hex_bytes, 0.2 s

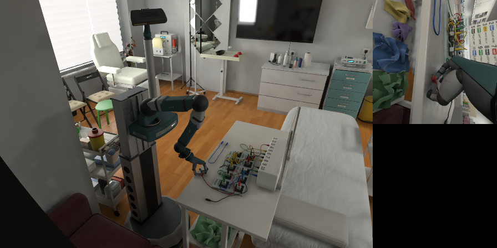R 70 1065 1190, 14 82 -56, 97 0 25, 4, tips 17 33 106, 18 61 107, 6 43 74. Base. Camera 1915, -1 49 87, 100 3 0

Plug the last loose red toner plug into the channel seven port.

8037FD80880780A80FFFF80A8327F180D7D17E98017FD7E6800800800
